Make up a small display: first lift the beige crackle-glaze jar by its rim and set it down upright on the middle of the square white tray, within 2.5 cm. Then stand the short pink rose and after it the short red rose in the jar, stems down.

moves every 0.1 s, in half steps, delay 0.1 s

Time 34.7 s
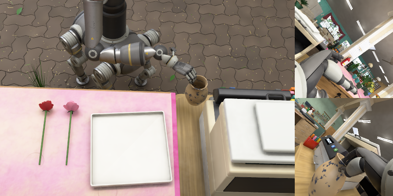C559 R576835484551580467567439457001t514533604i519548605m504545605r490551602l477554591e460823510 L559742538407483467466503594081t513510603i518411604m503411605r489410602l476412586e589813625

R468410497500502500500e481470459
R468400497500504500500e487466456
R470394495e495464458
R474392493498504498500e503464460
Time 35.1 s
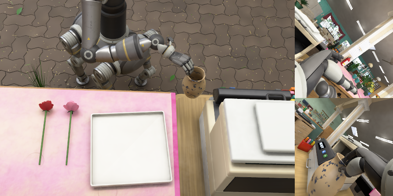C559 R570815483550580466566440455001t514533604i519548605m504545605r490551602l477553592e456818503 L559742538407483467466503594081t513510603i518411604m503411605r489410602l476412586e589813625

R478390491
R480390491500502500500
R478390485500504500500
R477396481
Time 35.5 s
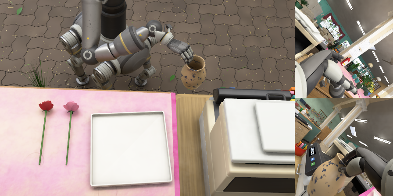C559 R565792481549580465565440454001t514533604i519548605m504545605r490551602l477553592e458810494 L559742538407483467466503594081t513510603i518411604m503411605r489410602l476412586e589813625

R471406471498506498500e505450462
R463416459498508498500
R456432447498510500500t501531482l502499500
R450446436498512500500
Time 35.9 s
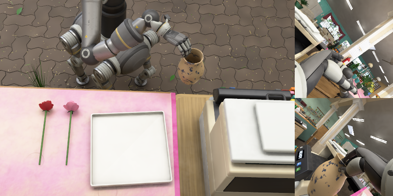C559 R558774473548580463563439451001t514533604i519548605m504545605r490551602l478553592e459799486 L559742538407483467466503594081t513510603i518411604m503411605r489410602l476412586e589813625

R446462424498514498500
R443476418500514498500
R439488414500514500500
R439492410498516500500
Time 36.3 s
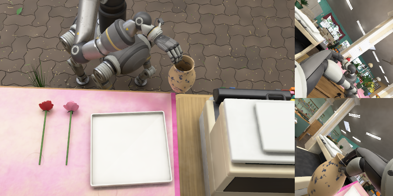C559 R546767457544580458558440445001t514533604i519548605m504545605r490551602l478554592e451793483 L559742538407483467466503594081t513510603i518411604m503411605r489410602l476412586e589813625

R439494408498516498500e444476502
R439496410498516498500e448474502
R439496410498516500500
R439498410498516500500
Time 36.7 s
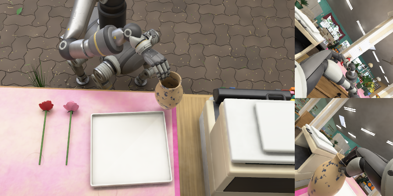C559 R533767437538580453551440439001t514533604i519548605m504545605r490551602l478554592e439788483 L559742538407483467466503594081t513510603i518411604m503411605r489410602l476412586e589813625

R439498408498516498500
R439496410498514498500
R441498412500514500500
R441502416500514500500
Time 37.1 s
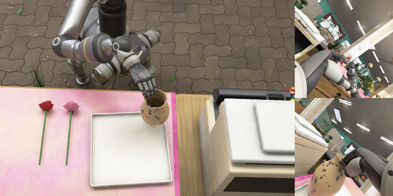C559 R520767417533580450544440433001t514533604i519548605m504545605r490551602l478554592e433784484 L559742538407483467466503594081t513510603i518411604m503411605r489410602l476412586e589813625

R443508422498512500500
R446512428498508500500
R452516438498506498500
R460518451
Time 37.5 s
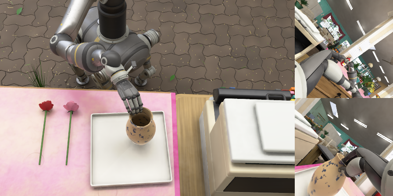C559 R509770400529580448539440430001t514533604i519548605m504545605r490551602l478554592e430782484 L559742538407483467466503594081t513510603i518411604m503411605r489410602l476412586e589813625

R469522465498502500500
R479518475498502500500
R488514488
R494510494
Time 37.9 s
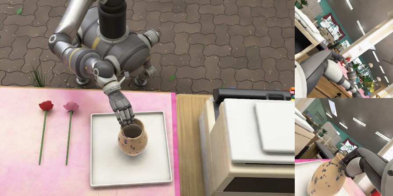C559 R503774393529580447537440430001t514533604i519548605m504545605r490551602l478554592e429782484 L559742538407483467466503594081t513510603i518411604m503411605r489410602l476412586e589813625

hold
R500500502
R500498502
R500498502
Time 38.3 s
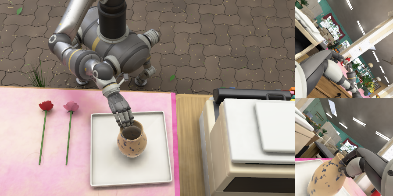C559 R502776392529580447537440430001t514533604i519548605m504545605r490551602l478554592e429782485 L559742538407483467466503594081t513510603i518411604m503411605r489410602l476412586e589813625

hold
hold
Rt500530483m500491495r500492497l500499499
hold
hold
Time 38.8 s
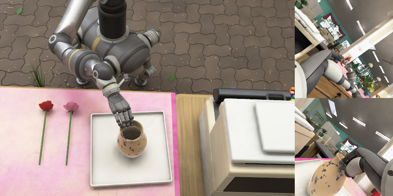C559 R502776392529580447537440430001t514533604i519548605m503545605r490550602l478554591e429782485 L559742538407483467466503594081t513510603i518411604m503411605r489410602l476412586e589813625

R500494502
hold
hold
hold
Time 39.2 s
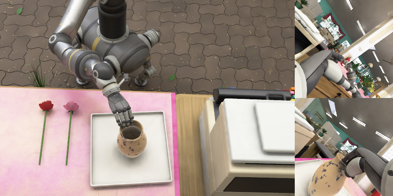C559 R502776392529580447537440430001t514533604i519548605m503545605r489550602l478554591e429782485 L559742538407483467466503594081t513510603i518411604m503411605r489410602l476412586e589813625

R496500502
R496502504
R494508506
R492510506
R494512504
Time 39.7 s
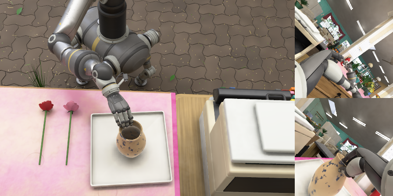C559 R501777393529580447537440430001t514533604i519548605m503545605r489550602l478554591e428783485 L559742538407483467466503594081t513510603i518411604m503411605r489410602l476412586e589813625

R496506502e492496504
R498508502m501491494r501492496
R500510500500500502500t500524489i498486494m501493496r501494497l500499500
Rt499508497i499495498m500497499r500498499l500499500
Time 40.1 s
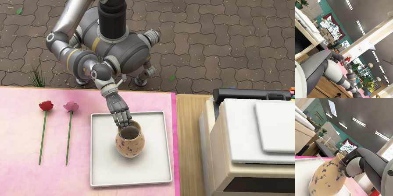C559 R500778393529579446537439430001t513533604i519548605m503545605r489550602l478554591e426782486 L559742539407483467466503594081t513510603i518411604m503411605r489410602l476412586e589813625

Rt500499500i501500500m499500500r499500500l500501500
Ri501500500m499500500r500501500
Rt500499500i501500500m500501500l500501500
Rt500499500i500500499l500501500
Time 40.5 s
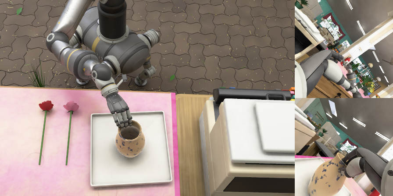C559 R501779393528579446538439430004t514532604i519550606m503546606r489552603l477555591e426782486 L559742538407483467466503594081t513510603i518411604m503411605r489410602l476412586e589813625

Rt500497500i500502499m500503499r500502500l500503500
Rt500492500i500507500m500508499r500505499l500506500
Rt499489500i500511500m501513498r500506499l500507500
Rt499492500i499509500m501509499r500507499l500511500
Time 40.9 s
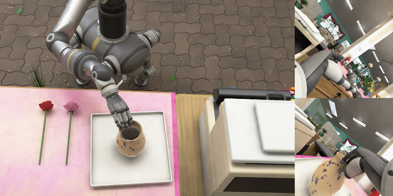C559 R501779393528579446538439430011t514528604i519554605m503551605r489556603l477559591e426782486 L559742538407483467466503594081t513510603i518411604m503411605r489410602l476412586e589813625

R498500500i499503500m500504500r500506499l500510500
Ri499498500m500500501l500504500
Ri499497500r500501499l500497500
Rr500498500l500495500
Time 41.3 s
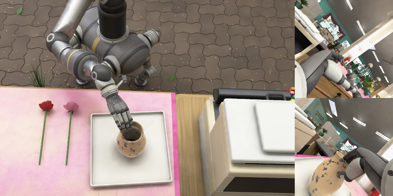C559 R501780393528580447538440430027t513521604i518561605m503559605r489564602l477571591e426782486 L559742538407483467466503594081t513510603i518411604m503411605r489410602l476412586e589813625

Ri500499500r500497501l500496500
Rr500497501l500497500
Rr500497500l500497500
Rr500497500l500497500
Rl500497500
R500502500r500497500l500497500
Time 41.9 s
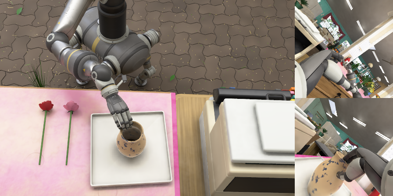C559 R501780393528580447538440430026t513520604i518558605m504559605r489562602l477563591e426782486 L559742538407483467466503594081t513510603i518411604m503411605r489410602l476412586e589813625

hold
hold
hold
R500498500r500495499
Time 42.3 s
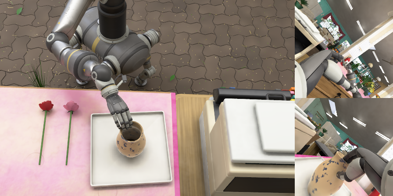C559 R501780393528580446538439430026t513520604i518558605m504559605r489561603l477561591e426782486 L559742538407483467466503594081t513510603i518411604m503411605r489410602l476412586e589813625

R498492502t500499500i500501500m500501500r500496499l499501500
R494480508
R488470512500500504500t500498500i500502500m500502500r501499499l500502500
R478464513498500508500
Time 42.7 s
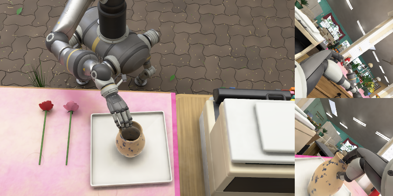C559 R500778394528580447538440430027t513520604i518559605m504559605r489559602l477561591e425782486 L559742538407483467466503594081t513510603i518411604m503411605r489410602l476412586e589813625

R467464515494500514500r500501500
R453472516493498522500r500502501
R445480518493496528500
R447488516493494528500
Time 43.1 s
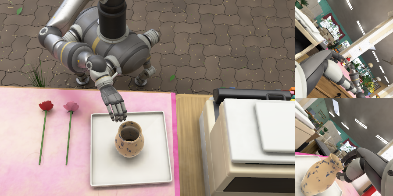C559 R493771397520580444544442432030t512518604i518560605m504561605r490559602l477562591e418774488 L559742538407483467466503594081t513510603i518411604m503411605r489410602l476412586e589813625

R456496513495494524500e453418520
R462502511497494522500e459372525
R456506513497488526500e471336529
R446510514499484532500m500499500e485344538
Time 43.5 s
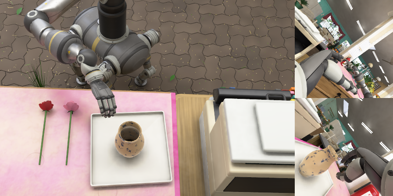C559 R483770399507580441558448437030t512519604i518560605m504561605r490560602l477562591e407754492 L559742538407483467466503594081t513510603i518411604m503411605r489410602l476412586e589813625

R439516516501480532500e501376534
R442526514503478530500e515392531
R446528510503476528500e537390521
R448530512501474528500e560392512
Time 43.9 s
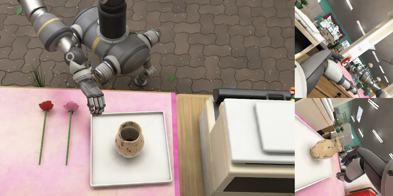C559 R470773402497581441576463446029t512518604i518560605m504560605r490560602l477562591e407726499 L559742538407483467466503594081t513510603i518411604m503411605r489410602l476412586e589813625

R452530512501472526500e572410500
R456536511503470524500e568440490
R458540511505468522500t500503500i500499500m500499500
R456542513505468522500t500500501i499500500m499500500
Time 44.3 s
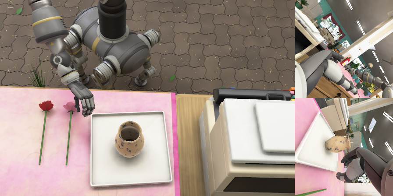C559 R460780405494580441591480464029t512518604i518560605m504560605r490560602l477562591e420708500 L559742538407483467466503594081t513510603i518411604m503411605r489410602l476412586e589813625

R458542511503468522500m500501500
R460542509503468520500t500499500m500501500
R464542509503470518500
R466540509501474518500i501500500
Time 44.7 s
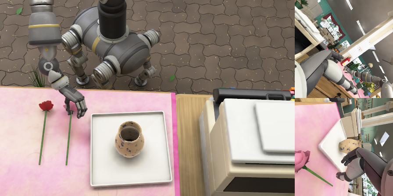C559 R451789407495581441599496486029t512519605i517560605m503560605r490560602l477562591e425708496 L559742538407483467466503594081t513510603i518411604m503411605r489410602l476412586e589813625

R474532507502478514500
R482522505502484510500
R488514502500490506500
R494506500
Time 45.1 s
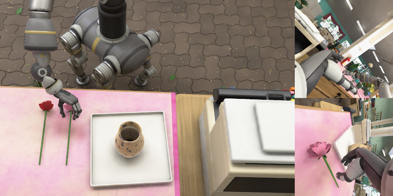C559 R445796408496581442600507503029t512519604i518560605m503560605r490560602l477562591e426711493 L559742538407483467466503594081t513510603i518411604m503411605r489410602l476412586e589813625

R498504500500498502500
hold
hold
hold
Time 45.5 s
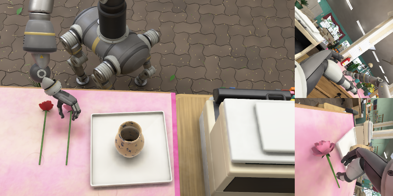C559 R444797408496581441599509505029t512519604i518560605m503560605r490560602l477562591e426712493 L559742538407483467466503594081t513510603i518411604m503411605r489410602l476412586e589813625

R500502500m500499500l500499500
R502508498500502500500t500503500i500499500
R502516496t501508498i500497499m500498499
R502524494500502500500t501500500i500501500m500499500r499499500l500499500
R500530492t500503500i500499500m500499500
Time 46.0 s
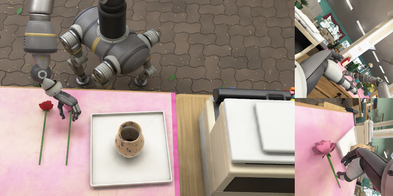C559 R444799408496581441600509504025t513522604i518559605m503559605r490560602l477562591e426713492 L559742538407483467466503594081t513510603i518411604m503411605r489410602l476412586e589813625

R500534492500502500500t499497501i500501501r500498500l500499500
R502532492t499500500r500499500
R502528494500502500500t500498500i500499500l500499500
R500520496
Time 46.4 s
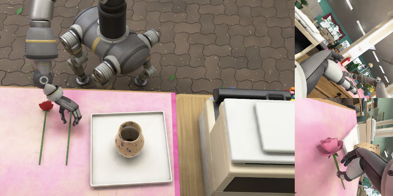C559 R445805406495581441600509503025t513522604i518560605m503558605r489558602l477561591e425719490 L559742538407483467466503594081t513510603i518411604m503411605r489410602l476412586e589813625

R500514496
hold
R500504500
hold
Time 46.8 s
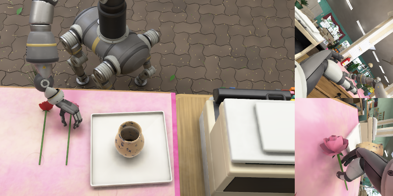C559 R445809406494581441600509503025t513521604i518558605m503558605r489558602l477560591e424721488 L559742538407483467466503594081t513510603i518411604m503411605r489410602l476412586e589813625

Rt500502500i500497500m500497500r500496500l500496500
Rt500504500i500496500m500495500r500494500l500495500
Ri500496500l500495500
Rt500504500i500496500m500495500r500494500l500495500
Rt500503500i500496500m500495500r500494500l500495500
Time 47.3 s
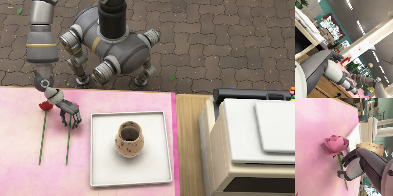C559 R445809406494581441600509503018t513524604i518555605m503554605r489553602l477555591e424721489 L559742538407483467466503594081t513510603i518411604m503411605r489410602l476412586e589813625

Rt500503500i500496500m500495500r500494500l500495500
Rt500503500i500495500m500495500r500494500l500495500
Rt500504500i500495500m500495500r500494500l500495500
Rt500504500i500495500m500495500l500495500
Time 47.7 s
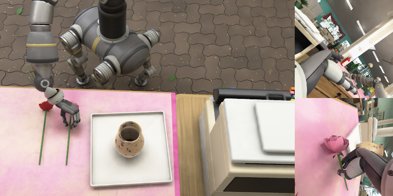C559 R445809406494581441600509503009t513527604i518550605m503548605r489546603l477549592e424721489 L559742538407483467466503594081t513510603i518411604m503411605r489410602l476412586e589813625

Rt500504500i500495500m500495500l500496500
Rt499500500i500496500m500499500
Rt500505498i499498499m500499499r500498500l500497500
Rt501511496i499496498m500498498
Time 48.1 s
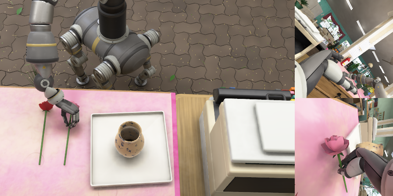C559 R445809406494581441600509503003t513529605i518545606m503544606r489542603l477544592e424721489 L559742538407483467466503594081t513510603i518411604m503411605r489410602l476412586e589813625

Rt501513496m500497498
R500498500t501510497i500496498
R500492500i500494497m501495498r500499500l500499500
R500478500
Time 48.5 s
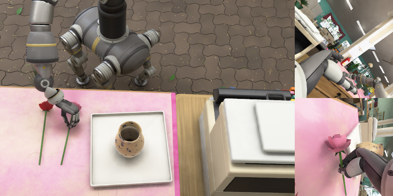C559 R445809406494581441600509503000t513532604i518545605m503545605r489540603l477542592e424721489 L559742538407483467466503594081t513510603i518411604m503411605r489410602l476412586e589813625

R500464500e514474506
R502452500e518466509
R502444500e518462513
R500444500e514466512
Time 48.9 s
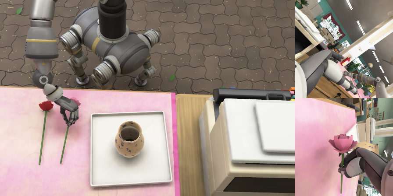C559 R445802406494581441600509503000t514532604i518544604m504545605r489539603l476541592e426716490 L559742538407483467466503594081t513510603i518411604m503411605r489410602l476412586e589813625

R498456500e512474510
R500470498e508482508
R500484500t499508497i499497499e506490504
R500492500
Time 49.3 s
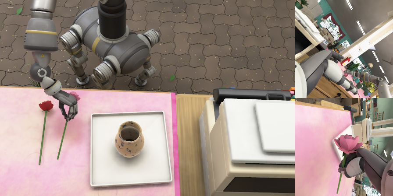C559 R445792406494581441600509503000t514533604i518543604m504544605r489539603l476541592e429710492 L559742538407483467466503594081t513510603i518411604m503411605r489410602l476412586e589813625

hold
hold
hold
R502496500500502498500
R504490498500504496500
